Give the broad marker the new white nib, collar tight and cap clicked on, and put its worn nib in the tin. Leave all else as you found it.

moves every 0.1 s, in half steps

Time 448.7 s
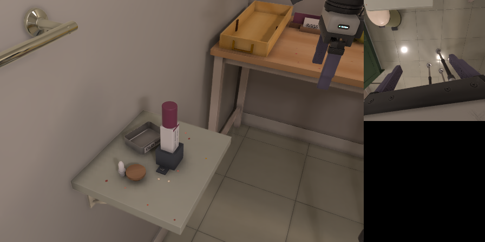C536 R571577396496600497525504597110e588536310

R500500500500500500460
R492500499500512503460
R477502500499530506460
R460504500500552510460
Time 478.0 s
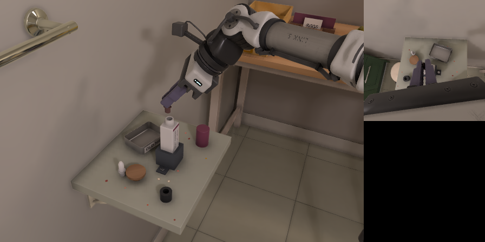C536 R490597397437578507510499600007e581542319

R459546559498446494500
R458556560498444497500
R460566556497446500500
R465574552497450502500
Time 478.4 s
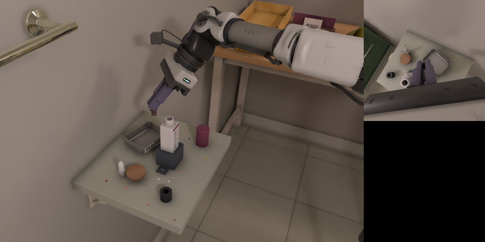C536 R481609409442579482471500596007e571549346

R467580548496456505500
R470578543496460508500
R480570530498472507500
R489560519498484507500
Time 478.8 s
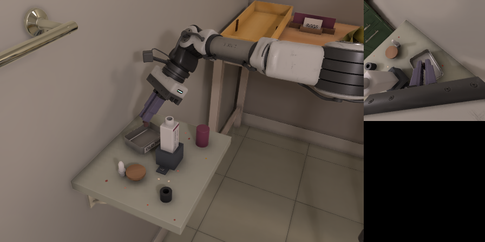C536 R476624417445577467449500586007e570562371

R495550506
R498544504
R500536500
R500530500502500499518
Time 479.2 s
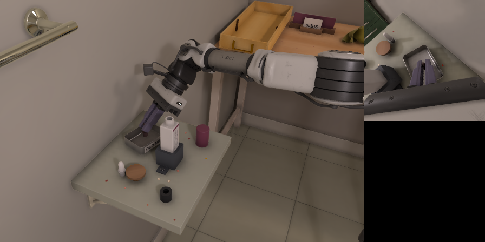C536 R475632417445576466447500585007e570568376

R500518500
R500508500500500500500
hold
R500502500
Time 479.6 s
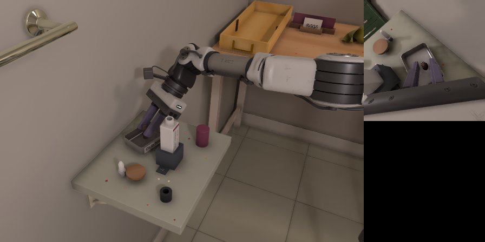C536 R475634417445576466447500585025e571569376

hold
hold
hold
R500484500
R500464500
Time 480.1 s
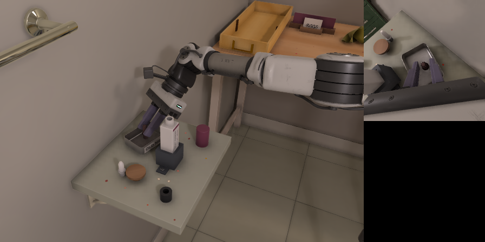C536 R475633417445576466447500585025e571569376

R498438491500506497500
R497422482501514494504
R492414460501532489500
R492418443503550485500
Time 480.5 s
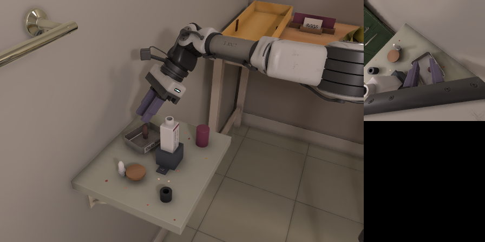C536 R475618414444578472458502591025e569559365

R490426427506560485500
R490438427506566488500
R488468426505570494500
R489502423506572501500
